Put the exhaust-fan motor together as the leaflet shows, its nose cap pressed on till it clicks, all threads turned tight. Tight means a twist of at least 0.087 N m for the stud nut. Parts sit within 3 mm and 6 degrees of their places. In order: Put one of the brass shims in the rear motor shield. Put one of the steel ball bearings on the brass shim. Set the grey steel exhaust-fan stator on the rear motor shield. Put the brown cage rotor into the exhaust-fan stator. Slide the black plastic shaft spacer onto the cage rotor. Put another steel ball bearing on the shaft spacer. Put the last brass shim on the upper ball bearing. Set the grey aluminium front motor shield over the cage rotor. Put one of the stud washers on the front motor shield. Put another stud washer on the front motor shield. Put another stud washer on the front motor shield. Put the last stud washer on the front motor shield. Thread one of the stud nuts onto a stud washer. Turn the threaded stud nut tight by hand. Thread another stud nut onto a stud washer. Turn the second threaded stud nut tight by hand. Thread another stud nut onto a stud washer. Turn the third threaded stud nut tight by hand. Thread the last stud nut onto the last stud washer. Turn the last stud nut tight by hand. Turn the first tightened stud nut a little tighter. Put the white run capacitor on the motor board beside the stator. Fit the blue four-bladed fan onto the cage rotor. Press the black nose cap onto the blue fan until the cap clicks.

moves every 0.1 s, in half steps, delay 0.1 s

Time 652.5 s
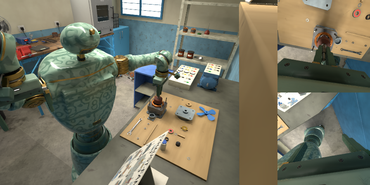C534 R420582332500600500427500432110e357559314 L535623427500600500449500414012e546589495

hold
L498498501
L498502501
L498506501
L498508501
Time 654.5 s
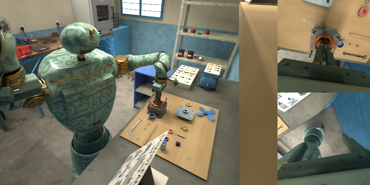C534 R420582332500600500427501432110e357559314 L535633427501600500449500414012e545592498

L498510501501500502510
L498506501501500502508
L498500501
hold
hold
hold
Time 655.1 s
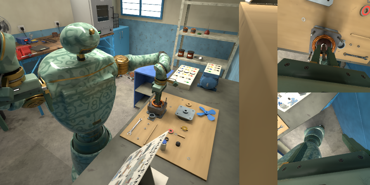C534 R420582332500600500427501432110e357559314 L535635427500600500449500414020e545592498

L500460500
L500422500
L499408496
L500416487502498499511
L505458458502494499500
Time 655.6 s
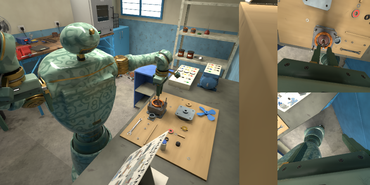C534 R419582332500600500427500432110e357559314 L535617426500600500450500413025e547587492

L508506427500490500500
L510536410500488500500
L512548406500488500500
L510554407499488498500
L509556408499488498500
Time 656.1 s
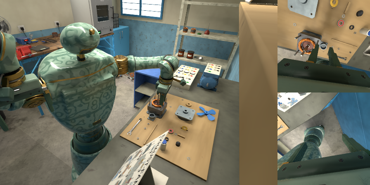C534 R420582332500600500427500432110e357559314 L538625403500600501459501409031e553591470

L509558408497488500500
L510562407497486500500
L512562409499486498500
L510560413499488498500
L506554431499492498500
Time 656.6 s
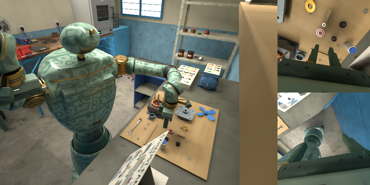C534 R420582332500600500427500432110e357559314 L541641378500600501471501404031e552600448

L505548452499494498500
L502528478
L501510494
hold
L500500500497500500500
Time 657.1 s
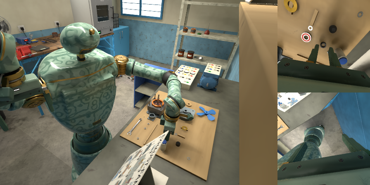C534 R420582332500600500427500432110e357559314 L542648372500600501473501404031e550603442

hold
hold
L500510503
L499522506
L499522506
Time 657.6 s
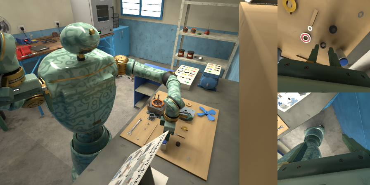C534 R419582332500600500427501432110e357559314 L542651372500600500473500404031e550605443

L500514503
L500510500
L500506500
L498504501
hold
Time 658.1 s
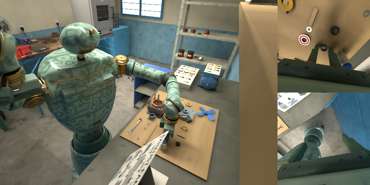C534 R420582332500600500427501432110e357559314 L542654372500600500473500404031e550607443

hold
L500498500500500500484
hold
hold
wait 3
L499472511
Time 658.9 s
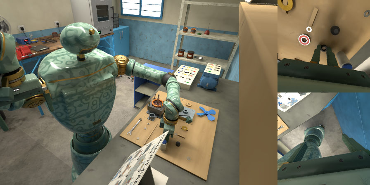C534 R420582332500600500427501432110e357559314 L542654372500600500473500404020e550607443

L496446527
L492438550
L491440572
L489442583
L488442584
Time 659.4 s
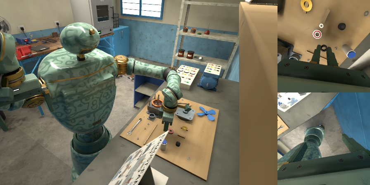C534 R420582332500600500427501432110e357560314 L540640385501600499473499404020e553598457

L487440582
L488442584
L488444584
L489444586
L488448587
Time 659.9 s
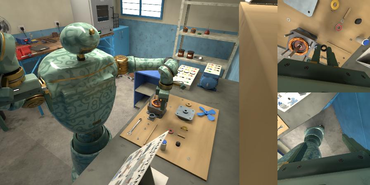C534 R420582332500600500427501432110e357560314 L537624408501600499473499404020e552590477

L486452585
L489464576
L492476560
L495488535
L499496511
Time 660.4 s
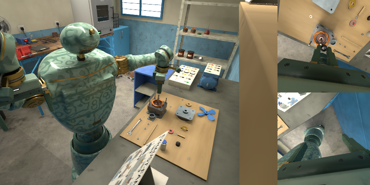C534 R419582332500600500427501432110e357560314 L534614427500600499473499404020e547587493

hold
hold
L501518502
L503536500
L503542500
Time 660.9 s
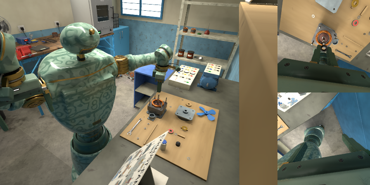C534 R419582332500600500427501432110e357559314 L534617428500600500473500404020e547588494

L501540502
L498532501
L498526501
L498520501
L500516500
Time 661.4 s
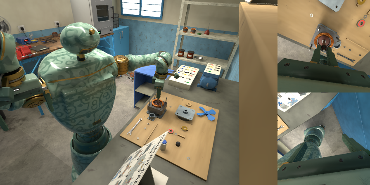C534 R420582332500600500427501432110e357559314 L535627428500600500473500404020e546591496

L500524500
L498534501
L498534501
L498526501
L500520500
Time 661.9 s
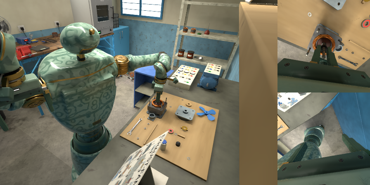C534 R420582332500600500427501432110e357559314 L535634427500600500473500404019e545593497

L500514500
L498510501
L498506501500500500510
hold
hold
